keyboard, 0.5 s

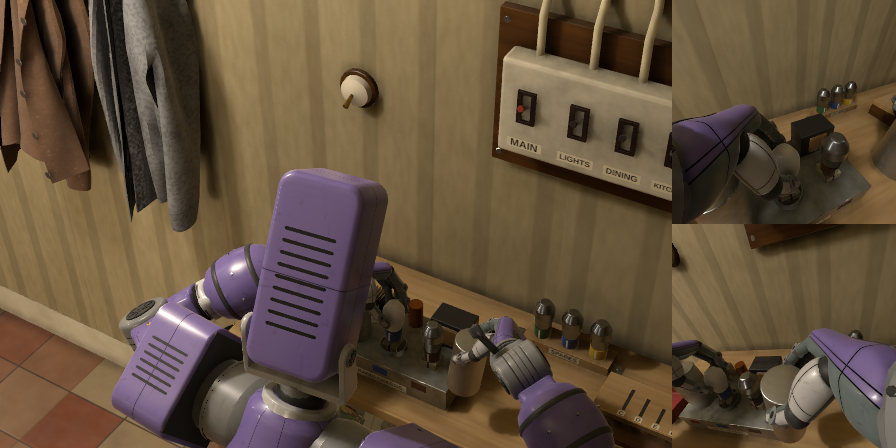R 168 1355 1307, -57 71 43, 60 0 80, 50, tips 16 14 124, 21 77 125, 4 79 125, -12 74 121. L 44 1403 1437, 39 87 -31, -63 0 -78, 31, tips 15 -25 124, 21 -71 125, 3 -71 124, -12 -66 122. Base. Camera 2335, -3 64 77, 100 4 0

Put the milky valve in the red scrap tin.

R> x16 L> r4 s1 x15
